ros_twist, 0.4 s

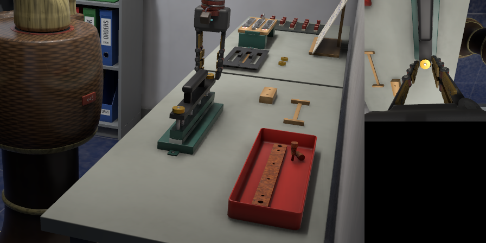R 512 150 119, 1 0 -100, -96 -27 -1, 37. Base. Camera 1203 -1258 574, -45 82 -36, 87 49 5

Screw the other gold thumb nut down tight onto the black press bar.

twist: {linear: {x: 0.001, y: 0.001, z: 0.000}, angular: {x: -0.02, y: -0.02, z: 2.23}}
gripper: {position: 0.018}
cmd_vel: {linear: {x: 0.000, y: 0.000}, angular: {z: 0.000}}
